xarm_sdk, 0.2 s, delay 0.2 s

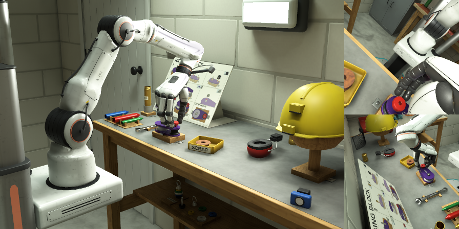R 536 30 82, 0 1 -100, -99 -13 -1, 39, tips 21 37 176, 34 97 178, 9 96 178, -14 58 93, -30 56 84. Base. Camera -511 -1127 533, 64 72 -26, 74 -67 -1
arm.set_servo_cartesian([536.4, 29.5, 81.6, -179.6, 0.6, -82.6])
arm.set_gripper_position(241)
arm.move_thumb(21.1, 36.6, 176.5)
arm.move_index(33.9, 96.8, 178.2)
arm.move_middle(8.6, 96.4, 177.7)
arm.move_ring(-13.8, 57.9, 92.8)
arm.move_little(-30.3, 56.1, 84.1)
base.move(0.0, 0.0, 0.0)

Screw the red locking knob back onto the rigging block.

arm.set_servo_cartesian([535.4, 30.3, 81.5, -180.1, 0.2, -35.5])
arm.move_thumb(21.5, 37.2, 176.7)
arm.move_index(33.8, 96.9, 178.1)
arm.move_middle(9.3, 96.1, 178.4)
arm.move_ring(-13.8, 57.1, 93.6)
arm.move_little(-29.6, 55.0, 84.7)
base.move(0.2, -0.1, 0.0)
